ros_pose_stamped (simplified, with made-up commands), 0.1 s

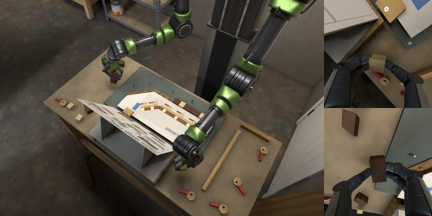R 397 -443 98, 0 -1 -100, -39 92 0, 28, tips 0 -21 144, 12 23 146, -12 23 146. L 601 177 90, 18 -19 -97, -67 69 -26, 29, tips 0 23 144, 12 -23 146, -12 -23 146. Base. Camera 907 288 1094, -42 -32 -85, -59 81 -1
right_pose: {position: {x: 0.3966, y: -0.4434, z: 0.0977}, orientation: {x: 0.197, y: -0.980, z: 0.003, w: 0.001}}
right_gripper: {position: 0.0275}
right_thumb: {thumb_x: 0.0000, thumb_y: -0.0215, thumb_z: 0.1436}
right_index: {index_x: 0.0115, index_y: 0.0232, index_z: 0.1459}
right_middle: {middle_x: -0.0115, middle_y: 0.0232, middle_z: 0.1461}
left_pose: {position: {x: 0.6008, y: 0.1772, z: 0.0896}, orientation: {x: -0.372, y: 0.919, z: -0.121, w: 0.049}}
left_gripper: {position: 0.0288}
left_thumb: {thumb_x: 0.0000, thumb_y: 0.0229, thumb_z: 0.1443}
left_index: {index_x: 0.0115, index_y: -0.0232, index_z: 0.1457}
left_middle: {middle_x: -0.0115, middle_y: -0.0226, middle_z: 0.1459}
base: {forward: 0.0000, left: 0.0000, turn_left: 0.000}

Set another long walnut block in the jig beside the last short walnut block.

right_pose: {position: {x: 0.3809, y: -0.3465, z: 0.0977}, orientation: {x: 0.340, y: -0.940, z: -0.001, w: -0.002}}
right_gripper: {position: 0.0126}
right_thumb: {thumb_x: 0.0000, thumb_y: 0.0047, thumb_z: 0.1312}
right_index: {index_x: 0.0115, index_y: -0.0008, index_z: 0.1369}
right_middle: {middle_x: -0.0115, middle_y: -0.0008, middle_z: 0.1371}
left_pose: {position: {x: 0.6007, y: 0.1773, z: 0.0899}, orientation: {x: -0.372, y: 0.919, z: -0.122, w: 0.050}}
left_gripper: {position: 0.0140}
left_thumb: {thumb_x: 0.0000, thumb_y: -0.0021, thumb_z: 0.1333}
left_index: {index_x: 0.0115, index_y: -0.0017, index_z: 0.1381}
left_middle: {middle_x: -0.0115, middle_y: -0.0016, middle_z: 0.1389}
base: {forward: 0.0000, left: 0.0001, turn_left: 0.000}
